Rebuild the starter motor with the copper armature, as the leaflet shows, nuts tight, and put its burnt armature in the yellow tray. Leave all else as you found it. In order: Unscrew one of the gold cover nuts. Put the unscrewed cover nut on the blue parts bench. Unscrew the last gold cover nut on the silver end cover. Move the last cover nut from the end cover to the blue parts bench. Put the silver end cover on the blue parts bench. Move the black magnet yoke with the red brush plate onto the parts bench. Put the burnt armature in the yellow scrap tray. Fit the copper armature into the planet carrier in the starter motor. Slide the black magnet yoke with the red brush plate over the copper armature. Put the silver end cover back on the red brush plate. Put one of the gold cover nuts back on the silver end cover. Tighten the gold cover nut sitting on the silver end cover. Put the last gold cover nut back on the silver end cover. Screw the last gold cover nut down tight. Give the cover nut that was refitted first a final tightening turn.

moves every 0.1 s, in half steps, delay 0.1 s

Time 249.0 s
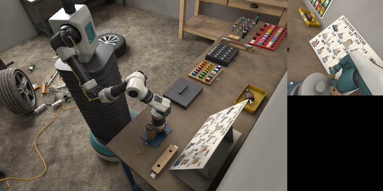C547 R509692395512599496595488473001t515535624i516557626m506544564r490541557l479541552e418687431

R496496505503604497500
R496496505504606495500
R496496505506610489500t502513496r500501499
R495496507504612482500
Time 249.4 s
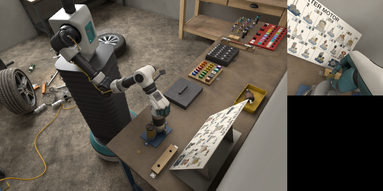C547 R509692395510599492550488414001t515535624i516557626m506545563r490542556l478542551e430689449

R495496507500612477500
R497498509495608473500
R497498509490604469500
R498498512483596469500
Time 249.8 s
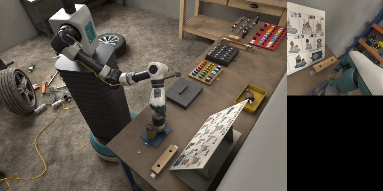C547 R509692396517597482472487405002t515534624i516557625m506545563r490542556l478542551e441682457

R500498513476590473500
R501498511472582476500
R499498508480552485500
R498496506492520493500
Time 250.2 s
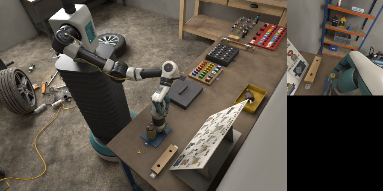C547 R509692396516588455417487446001t515534624i516557626m506545563r490542556l478542551e450671460

hold
hold
R497496501507486505500t502511497i502488496
R498494499512468508500t501504499i501496499
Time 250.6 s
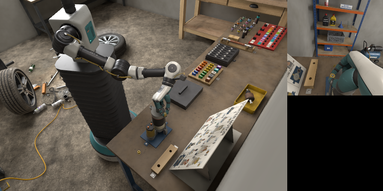C547 R509692396514586451412488454002t515534624i516557625m506545563r490542556l478542551e451668460

R497494497520444515500t500499500i500501500
R498494495524424523500t500497500i500503500
R498494495520410528500t499495500i499504500
R499494496514402532500
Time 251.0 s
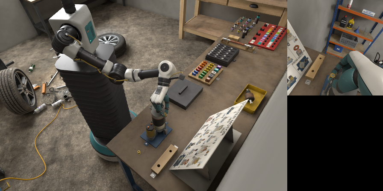C547 R509692396519594473444488418006t516532624i516560626m506545563r490542556l478542551e443679458

R501496496508394532500t500499500
R503496499501390528500i500502499m500498503r500500503l500499503
R499496502496388524500t500501500m500497505r500499503
R499494502493386519500m500499507r500498507l501498506
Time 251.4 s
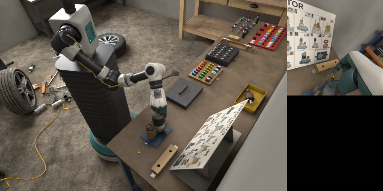C547 R509692396512599489510488401009t515530624i515563626m506544564r490542556l478541552e436685455

R497496501492390510500r500499504
R497496501494396504500m500500504l500500503
R497498501497400503500t500499500m500500502r500500502l500500502
R497496501497400503500m500500502
